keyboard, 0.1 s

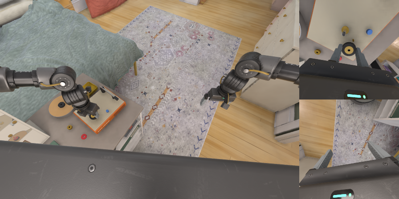R 364 619 337, 1 100 1, -100 1 8, 110. L -301 663 287, 0 100 0, 96 0 -29, 41. Base. Camera 754, 2 86 51, 100 -2 0

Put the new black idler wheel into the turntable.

L> f1 x10
